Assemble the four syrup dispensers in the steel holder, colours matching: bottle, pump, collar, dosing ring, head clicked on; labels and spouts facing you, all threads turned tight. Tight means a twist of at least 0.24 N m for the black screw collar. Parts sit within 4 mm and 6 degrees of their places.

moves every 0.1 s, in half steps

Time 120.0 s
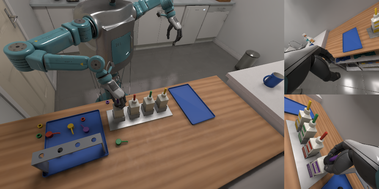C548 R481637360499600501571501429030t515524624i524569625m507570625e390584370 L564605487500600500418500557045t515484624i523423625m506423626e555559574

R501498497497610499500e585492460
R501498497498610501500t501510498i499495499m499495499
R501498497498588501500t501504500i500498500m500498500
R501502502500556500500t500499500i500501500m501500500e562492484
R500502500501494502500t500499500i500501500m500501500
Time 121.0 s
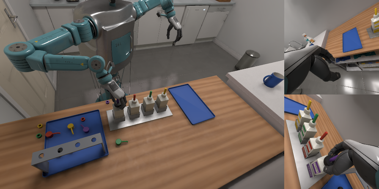C548 R481637360498600501577502437039t515519624i524573626m507574626e390584370 L564605487500600499418500557045t515484624i523423625m506423626e555559574

R499500498501406497500
R499498498501410497500
R501500497499410498500
R502500499499406498500
R502500499501404497500
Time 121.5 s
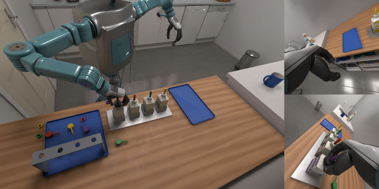C548 R481637359499600500597501525040t515519624i524574626m507574626e389584370 L564605487500600500418500557045t515484624i523423625m506423626e555559574

R500500500502398499500
R501500502500392500500e580486464
R503498501500388500500
R502496499500388500500
R501502502500388500500
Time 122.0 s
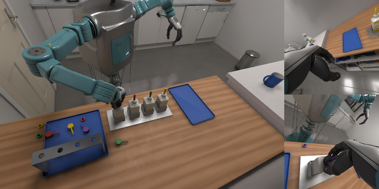C548 R482636359500600500532500595040t515519624i524575626m507574626e411582362 L564606487500600500418500557045t515484624i523423625m506423626e555559574

R501502502500388500500
R498502501500388500500
R498502501498388501500t501501500i500499500m500499500e584490499
R500502500498406501500t501506500i500494500m500494500
R500500500499436503500
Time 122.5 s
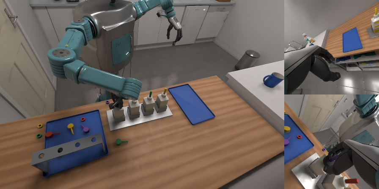C548 R482637360500600501442500582034t515522624i524571626m507571626e432580361 L564606487500600500418500557045t515484624i523423625m506423626e555559574

R500502500499466503500t500505500i500494500m500494500
R500502500498486501500t500501500i500498500m500499500
Rt500505499i499497499m500497499
Rt500510498i499496499m500496498
Rt500512498i499495499m499495498
hold
R500502500500510500500t501516496i499491498m500492497
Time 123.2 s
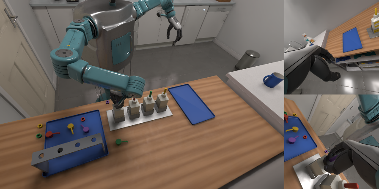C548 R482637360499600500434500575031t515524624i524569626m506569625e435581361 L564606487500600500418500557045t515484624i523423625m506423626e555559574

R500502500500550500500t502526492i498486496m500487495
R500502500500590500500t503533488i498483495m500483494
R499500498500608500500e426504499
R497500499499612498500t504533488i497482495m499483494
R500500500499612498500
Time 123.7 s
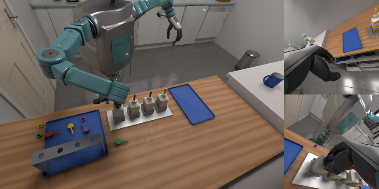C548 R482637359499600500504500600028t514525624i525568625m507569625e420582361 L564605487500600500418500557045t515484624i523423625m506423626e555559574

R500500500500612500500
R500502500500612500500
R499502498499612498500
R499500498499608498500
R500500500499602498500
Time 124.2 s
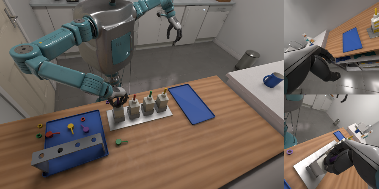C548 R481637359499600500588501548028t513525624i524568626m506568625e395583367 L564605487500600499418500557045t515484624i523423625m506423626e555559574

R500500500499586498500t507533487
R499500498499570498500
R501500497500562500500t514533488i497485495m499482493
R500500496498560501500
R500500494498548501500t519533488
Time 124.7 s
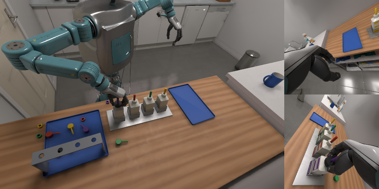C548 R482637360500600501599500486026t503526623i525565625m507569626e387583372 L564605487500600500418500557045t515484624i523423625m506423626e555559574

R500500500500490500500t521534487
Rt523534487m499481492
hold
R499500498t521534487i496485495
hold
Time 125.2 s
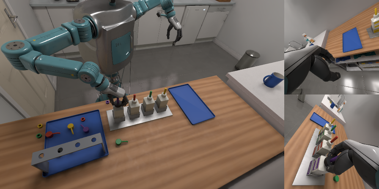C548 R482637360500600501600500491027t507525624i525566625m507569625e387583372 L564605487500600500418500557045t515484624i523423625m506423626e555559574

Rt515527492i497488497m498486495
Rt506509499i499496499m499495499
R499498498t500499500i500501500m500501500
Rm501501500
R499498498t501499500i500502500m501502500
R500496500t501498500i500502500m500502500
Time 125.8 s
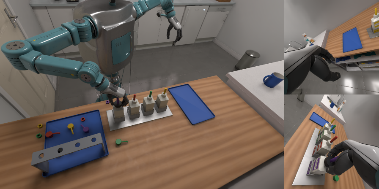C548 R482636360500600501600500490032t506522624i525568626m507572626e387583372 L564605487500600500418500557045t515484624i523423625m506423626e555559574

R500494500t501497500i500503500m500503500
R500484500t505492500i499509500m500507500
R497472493t506494500m499505499
R481470462t506497500i499505499m499502499
R460480432t504501501i500501500
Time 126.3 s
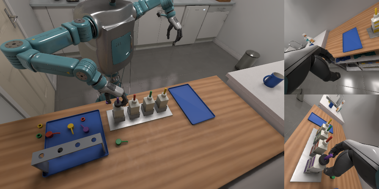C548 R479631355500600501599500490046t513516624i524577625m506577625e386583372 L564606487500600500418500557045t515484624i523423625m506423626e555559574

R444508423m500499500
R435538429t502501500
R434558436
R434566442
R434570448i499500500
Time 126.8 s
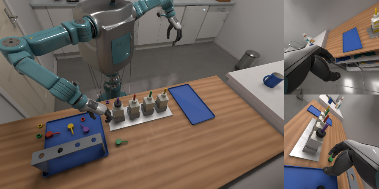C548 R462643337500600501599500490044t515517624i524577626m507577625e380583376 L564606487500600500418500557045t515484624i523423625m506423626e555559574

R435574450
R439576453498500501500e502512499 Le500500500
R442576456
R459556467
R472538479
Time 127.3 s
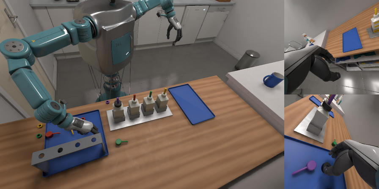C548 R448661326500600500599500490044t515517624i523577626m507577625e381585376 L564605487500600500418500557045t515484624i523423625m506423626e555559574

R485524489
R490516491
R494508496
R497504499
hold
hold
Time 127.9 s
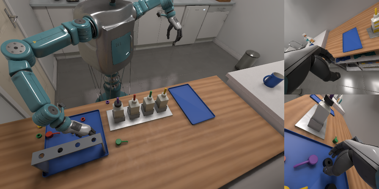C548 R445664325500600500599500490044t515517624i523577626m507577625e382585375 L564605487500600500418500557045t515484624i523423625m506423626e555559574

R504504494498498501500
R507508491
R508514488500498500500
R508516488
R503520492
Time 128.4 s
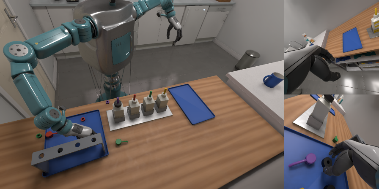C548 R447666323500600500600500491044t515517624i523577626m507577625e385586372 L564605487500600500418500557045t515484624i523423625m506423626e555559574

R501520497t500502500i500497500m500497500
R500514500t500505500i500495500m500495500
R500510500i500495500m500495500
Rt500504500i500494500m500495500
Rt500503500i500494500m500495500
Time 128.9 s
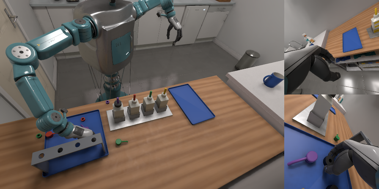C548 R447670322500600500600500491034t515522624i523571626m507571625e387587371 L564605487500600500418500557045t515484624i523423625m506423626e555559574

Rt500503500i500494500m500495500
Rt500501500i500499500m500499500
Rt501507499i500498499m500498499
Rt501513497i500496498m500496498
R501498502t501514497i499494498m500495498
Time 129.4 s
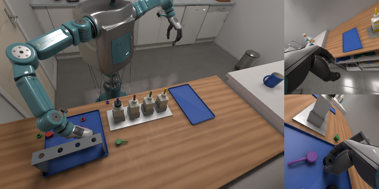C548 R447670322500600500600500491031t515522624i524568625m507569625e387587371 L564605487500600500418500557045t515484624i523423625m506423626e555559574

R502488506500496500500t501514497i499493498m500493498
R505474513500488500500t501513498
R517446532500470500500
R529420551500452500500i499493499
R536408559500442500500
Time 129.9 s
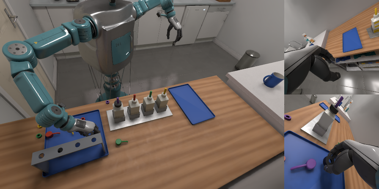C548 R451659329500600499599500512030t515523624i524568625m507569625e384585373 L564605487500600500418500557045t515484624i523423625m506423626e555559574

R540406557501440502500
R547406553503442501500
R552408550503442501500
R560410547502442499500
R565414545502442499500
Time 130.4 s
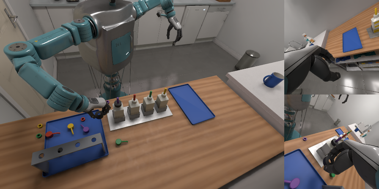C548 R463634343500600499579501562030t515523625i524568626m507569625e392583369 L564605487500600500418500557045t515484624i523423625m506423626e555559574

R573422542501442502500e585476464
R583430542501442502500e600466465
R590444544500442500500
R596460548502442499500
R597482556502442499500
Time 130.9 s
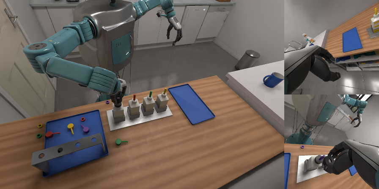C548 R486617355500600500535500594030t515523625i524568626m507569625e419576361 L564606487500600500418500557045t515484624i523423625m506423626e555559574

R592500558500446500500
R567508549500460500500
R541510533500474500500
R521508520500484500500
R514506514500490500500
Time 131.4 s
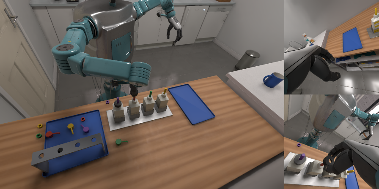C548 R502618366499600500502500600030t515523625i524568626m507569625e439576362 L564605487500600500418500557045t515484624i523423625m506423626e555559574

R507504508
hold
hold
hold
R500520500
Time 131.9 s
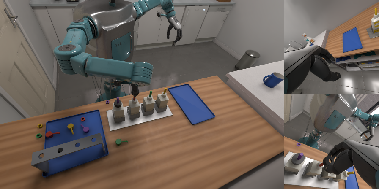C548 R503619367499600500500500600030t515523625i524568626m507569625e440576362 L564605487500600500418500557045t515484624i523423625m506423626e555559574

R498538501501500497500e497510497
R498538501
R498530501
R500538500
R503548501
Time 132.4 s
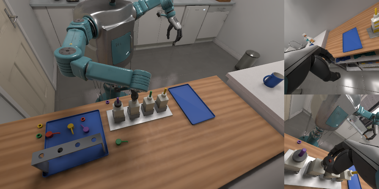C548 R502629367501600500500500600030t515523625i524568626m507569625e439579361 L564606487500600500418500557045t515484624i523423625m506423626e555559574

R503542501
R500526500
R500512500
hold
hold
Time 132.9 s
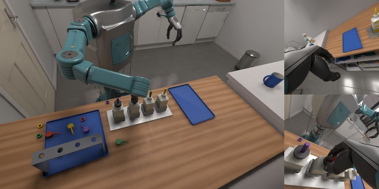C548 R503635367501600500500500600030t515523625i524568626m507569625e440582361 L564605487500600500418500557045t515484624i523423625m506423626e555559574

R500502500501542502500e464494495
R500502500501588502500
R497502499500606500500
R499502498500608500500t501512497i499494498m499494498
R500502500500606500500t502512497
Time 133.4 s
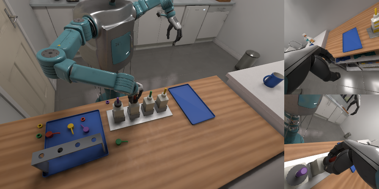C548 R503635367499600499564501576030t515523624i524568625m507569625e421581361 L564605487500600500418500557045t515484624i523423625m506423626e555559574

R500500500501604497500e420490510
R500500500501596497500i499495499m500495499
R500500500501586497500
R500500500502584499500
R500502500500584500500
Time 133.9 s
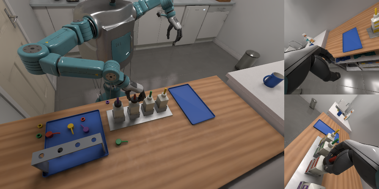C548 R503635367500600500600500501030t515523624i524568625m506569626e407580363 L564605487500600500418500557045t515484624i523423625m506423626e555559574

R500502500500584500500
R500500500500590500500
R500500500500600500500
R502500499500606500500
R502500499500608500500
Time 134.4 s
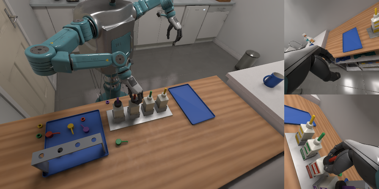C548 R503635367500600500566500425030t515523624i524568625m506569626e417579361 L564605487500600500418500557045t515484624i523423625m506423626e555559574

R502500499500610500500e608490496
R500500500501610502500
R500500500501608502500t501511498m500494498e607480514
R501500502501608502500e601460522
R501500502499608503500e594440532
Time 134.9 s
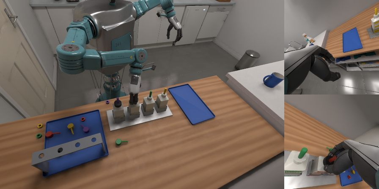C548 R503635367501600501474501404030t515523624i524568625m506569625e443574363 L564605487500600500418500557045t515484624i523423625m506423626e555559574

R500500500500608504500t501510498m500495498e583438536
R500500500501588502500t500504499i500498499m500498499e561454530
R500502500501560502500t500499500i500501500m500501500e537474524
R500502500501504502500
R500502500500442500500t501499500i500502500m500502500e477480496
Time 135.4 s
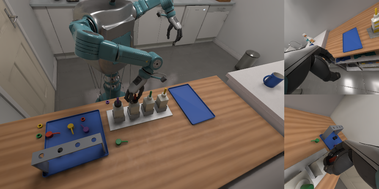C548 R503635367500600500424500435033t515521624i524569625m507570625e457564369 L564605487500600500418500557045t515484624i523423625m506423626e555558574

R499502498500406500500t500498500i500503500m500502500
R500500500500398500500t500496500i500504500m500504500
R500498500500398500500
R500500500502398499500t500499500i500503500m500503500
R500500500502398499500m500501500
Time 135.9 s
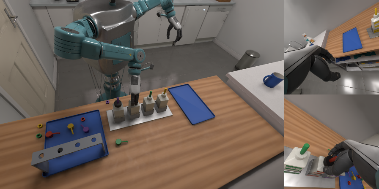C548 R503636367500600500504500400041t515518624i524574625m507574625e439562364 L564605487500600499418500557045t515484624i523423625m506423626e555559574

R500500500500398500500i500501500e391540481
R500500500500398500500
R497500499500400500500
R499500498500404500500
R499500498502410499500
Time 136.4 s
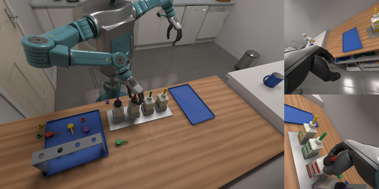C548 R503636367499600500583501444041t516519624i524575625m507575625e413572362 L564605487500600499418500557045t515484624i523423625m506423626e555559574

R499500498502416499500
R499500498502420499500
R501500497500422500500
R502500499500422500500e511516496 Le500500500
R503500501500420500500e521528494
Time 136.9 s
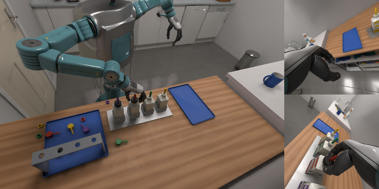C548 R503635367499600500599501514041t515519624i524575625m507575625e409575363 L564605487500600500418500557045t515484624i523423625m506423626e555559574

R500500500500416500500
R500500500500408500500e552522490
R501498502502400499500
R499502503502396499500
R501500502500402500500t500503500i500497500m500497500e588502500
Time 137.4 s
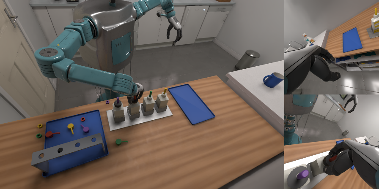C548 R503635367500600500554500584041t516519624i524575625m507575625e424581360 L564605487500600500418500557045t515484624i523423625m506423626e555559574

R501502502500426500500t500505500i500495500m500495500
R500502500500452500500i500495500m500495500
R499502498498476501500t499504500i500495500m500495500
Rt499498500i500495500m500498500
Rt500502500i500499500
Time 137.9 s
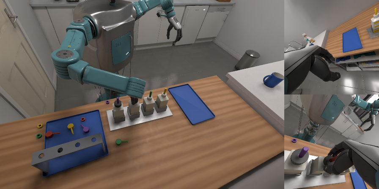C548 R503636367500600500517500599033t516521624i524569626m507570626e436581361 L564606487500600500418500557045t515484624i523423625m506423626e555559574

Rt500507499i500498499m500498499
R500500500500510500500t501512498i499497499m500496499
R500500500500546500500t500512498i499496499e454496497
R500502500500582500500t500512498i499494499m500494498
R497502499500600500500m499493498
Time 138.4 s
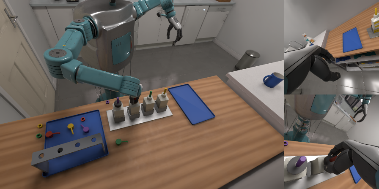C548 R503636367499600500547500588031t515524624i524569625m507570626e427581360 L564605487500600500418500557045t515484624i523423625m506423626e555559574

R497500499500602500500t501511498e410492506
R500500500500596500500
R500500500499590498500
R500500500499588498500
R500500500500584500500
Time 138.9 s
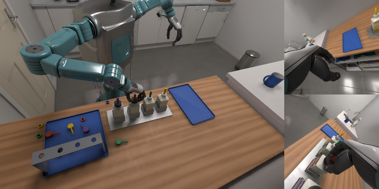C548 R503636367499600499598501521030t515523624i524568625m506569625e409580362 L564605487500600500418500557045t515484624i523423625m506423626e555559574

R500502500500582500500
R500502500500584500500
R502500499500588500500
R501500497500594500500
R501500497499600498500
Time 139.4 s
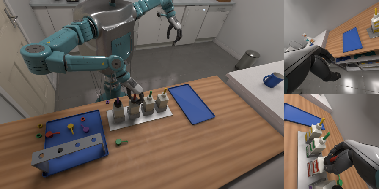C548 R503636367499600500584501445030t515523625i524568625m506569625e412579362 L564605487500600500418500557045t515484624i523423625m506423626e555559574

R502500499499602498500
R502500499500604500500e597486494
R502500499500604500500e604478502
R500500500498604501500
R500500500499602503500t502511497e598484515
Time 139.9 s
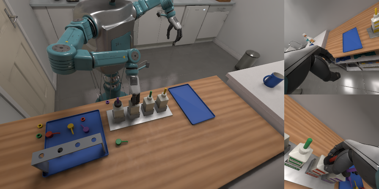C548 R503636367500600500504500400030t515523625i524568625m506569625e436576361 L564605487500600500418500557045t515484624i523423625m506423626e555558574

R500500500501602502500e594460525
R500498500498604501500e584440533 Le500500500
R500498500498600501500t502509498i499496499m500495498e573446533
R500500500500580500500t500504500i500498500m500498500
R502500499500548500500t499500500i500501500m500501500e527486515
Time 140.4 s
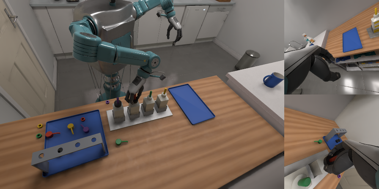C548 R503636367500600500426500433031t516523624i524569625m506569625e456566368 L564606487500600500418500557045t515484624i523423625m506423626e555559574

R500502500500488500500t500499500i500501500e501474508
R500500500500432500500t500498500i500502500m500502500
R498500501500404500500t500498500i500502500m500502500
R499498498502398499500t500497500i500504500m500504500
R500500500502398499500t500498500i500504500
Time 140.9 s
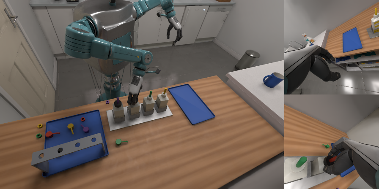C548 R503636367499600500470500404037t515520624i524572626m506573626e447562366 L564605487500600500418500557045t515484624i523423625m506423626e555559574

R501500502500398500500
R501500502500398500500e395536475
R498500501502398499500
R497502497502398499500
R499500498500400500500
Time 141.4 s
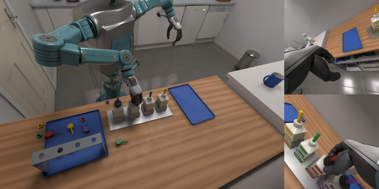C548 R503636367499600500561501420041t515519624i524575626m506575626e421569362 L564605487500600499418500557045t515484624i523423625m506423626e555559574

R500500500500404500500
R499500498502408499500
R499500498502414499500
R501500497502418499500
R501500497500420500500
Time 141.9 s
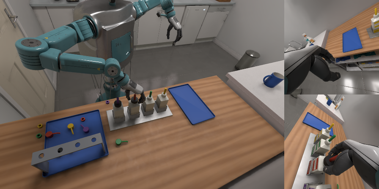C548 R503636367499600501600501491041t515519624i524575626m506575626e408575363 L564605487500600500418500557045t515484624i523423625m506423626e555559574

R502500499499420498500e515518494 Le500500500
R501500502500418500500e529528493
R498500501500412500500
R500500500502404499500
R501500502502398499500
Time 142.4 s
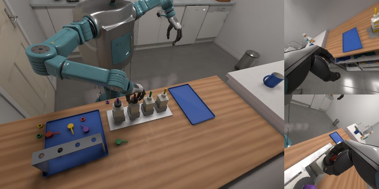C548 R503636366499600500577501564041t515519624i524575626m506575626e417579361 L564605487500600500418500557045t515484624i523423625m506423626e555559574

R501500502500396500500
R501500502500410500500t500506500i500494500m500494500
R501502502500436500500
R500502500500464500500t500506500i500494500m500494500
R499502498498484501500t499500500m501499500
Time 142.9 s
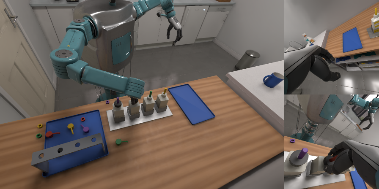C548 R503636367500600501519499598033t515522625i524570626m506570626e435581361 L564605487500600500418500557045t515484624i523423625m506423626e555559574

Rt500505499i500497499m500498499
Rt500509498i499496499m500496498
Rt501513497i499494498m500494498
R500500500
R500500500500508500500
R500500500500542500500
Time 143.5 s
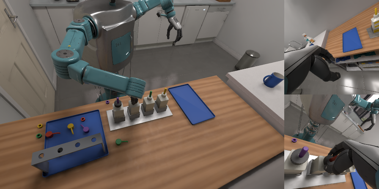C548 R503636367500600500519500598031t516524624i524569625m506569625e435581361 L564606487500600500418500557045t515484624i523423625m506423626e555559574

R500500500500580500500e421492497
R497500499500600500500
R498500501500602500500
R500500500499596498500
R500500500499592498500
